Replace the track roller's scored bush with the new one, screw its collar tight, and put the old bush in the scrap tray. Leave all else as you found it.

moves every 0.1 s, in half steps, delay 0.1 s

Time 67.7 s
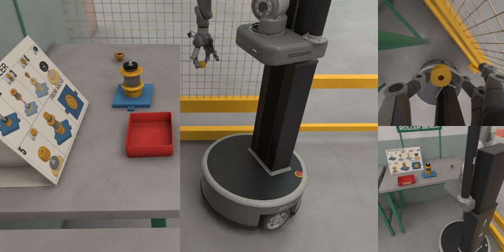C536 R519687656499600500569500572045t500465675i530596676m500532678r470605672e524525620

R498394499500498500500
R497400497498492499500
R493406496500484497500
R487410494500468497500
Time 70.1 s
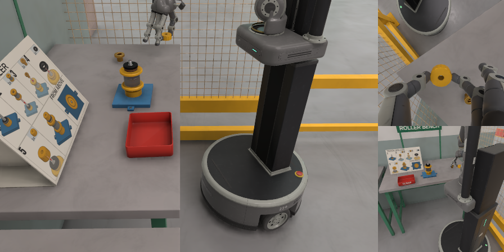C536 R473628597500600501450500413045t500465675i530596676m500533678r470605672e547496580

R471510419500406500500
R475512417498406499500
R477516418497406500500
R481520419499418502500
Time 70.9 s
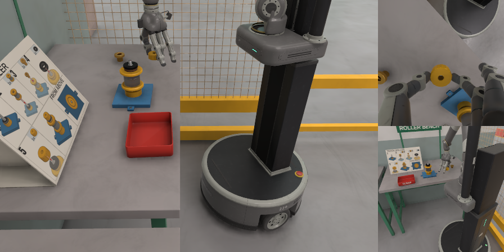C536 R462637561500600500568500427044t500465675i530596676m500533678r470605672e535502577

R497554453
R499552476
R499542492
R501530498
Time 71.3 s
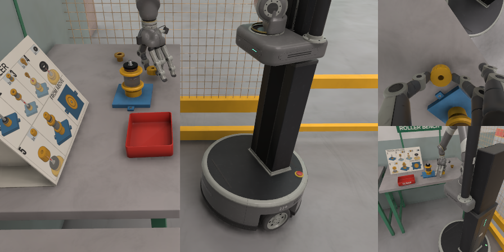C536 R461649550500600500573500431045t500465675i530596676m500533678r470606672e525508573

R502518501
R502508501
hold
hold
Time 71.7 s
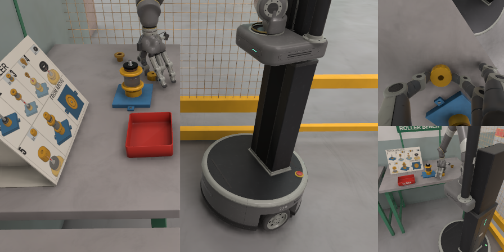C536 R461654550500600500573500431044t500465675i530596676m500533678r470606672e522510573

R500502500t500512497m500482495r500501499
Rt500501500m500499500r500501500
Rt500498500m500501500r500501500
Rt500497500m500502500
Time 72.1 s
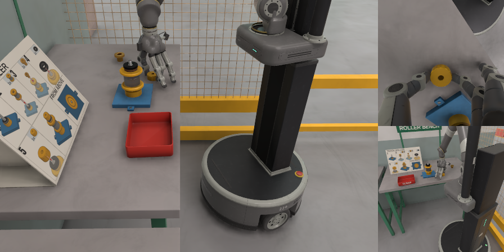C536 R461654550500600500572500431046t500464676i530596676m500533678r470604673e522510573

Rt500497500m500503500
Rt500497500m500503500
Rt500497500m500504500
hold
Rt500498500
Rt500498500m500503501
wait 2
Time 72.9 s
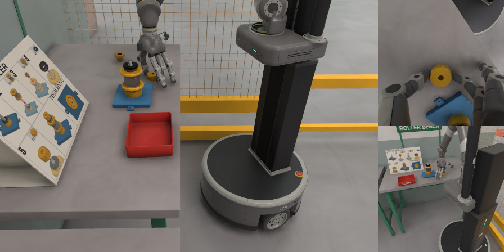C536 R461654550500600500572500431055t500459675i530596676m500537677r470605672e522510573

R500472500t500496500i500514492m500508501r500509494
R500442497i500517491m500509501r500510493
R494418482i500520488m500504500r500516488
R488410464i500515489r500511491
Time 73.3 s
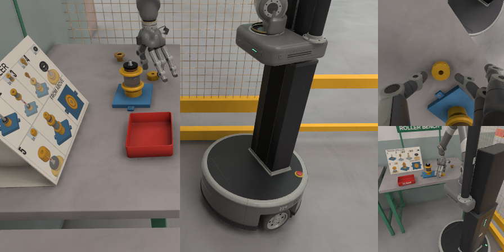C536 R461645549500600500572500431065t500456675i530610669m500544679r470612668e526507573

R481414448m500498499r500506495
R477418434i500508493r500506494
R472422427m500499500
R471428422
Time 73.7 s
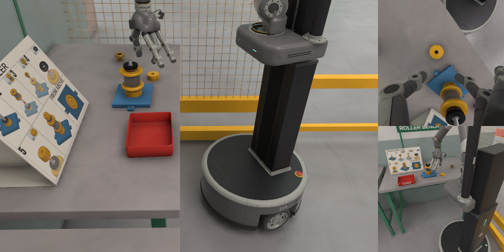C536 R457626537499600500572500431065t500455675i530622659m500543678r470621660e533503570

R471436419
R469442418i500501499r500501499
R469460418
R473482426
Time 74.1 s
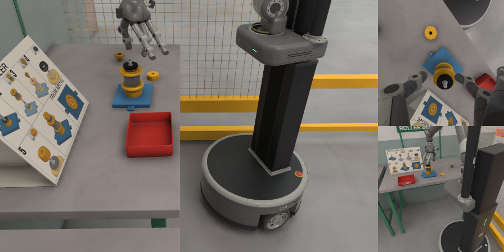C536 R450612519500600500573500431065t500455675i530624657m500543678r470624657e531504564

R481512453
R491536480
R498546496
R500546500
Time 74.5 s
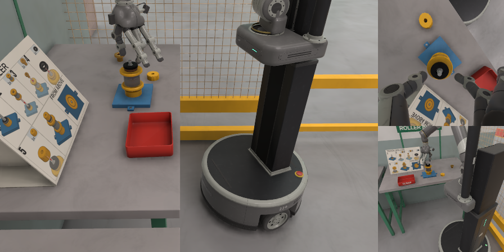C536 R447616510500600500572500431065t500455675i530625657m500543678r470624657e525509559

R500540500
R500528500
R500514500
hold
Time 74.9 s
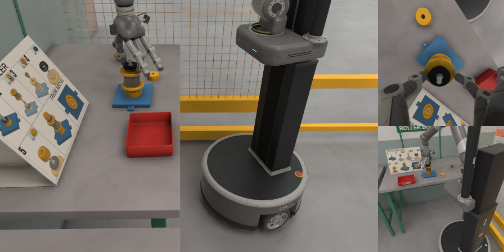C536 R447624510500600500572500431065t500455675i530625657m500543678r470624657e522511558

hold
Rt500504500m500496500
R502500501t500512500m500488500
Rm500488500
Rt500501500m500498499
Rt500505498i500496504m500492497r500498502
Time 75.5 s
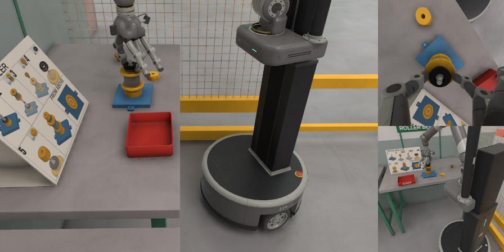C536 R447624511500600500572500431051t500461676i530625657m500535678r470624657e522511558

R503500497t500514496i500493506m500478493r500496504
Rt500522494i500493506m500470489r500493506
Ri500492506m500472490r500492506
Rt500526493i500492506m500469489r500492506
